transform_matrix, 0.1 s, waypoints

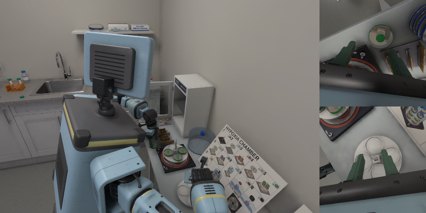R 395 -239 112, 37 45 -81, 76 -65 -2, 38. L 399 167 56, 8 -12 -99, 80 60 -1, 74. Base. Camera -72 -628 850, 47 74 -49, 85 -53 2
right matrix: 0.540 0.758 0.366 0.395 0.610 -0.652 0.451 -0.239 0.581 -0.021 -0.814 0.112; gripper: 0.038
left matrix: -0.594 0.801 0.077 0.399 0.792 0.598 -0.124 0.167 -0.145 -0.013 -0.989 0.056; gripper: 0.074
base: 0.000 0.000 0.000

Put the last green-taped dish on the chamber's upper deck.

right matrix: 0.540 0.758 0.366 0.395 0.610 -0.652 0.451 -0.239 0.580 -0.021 -0.814 0.111
left matrix: -0.641 0.762 0.096 0.404 0.752 0.648 -0.121 0.185 -0.155 -0.005 -0.988 0.044
base: 0.000 -0.001 0.000
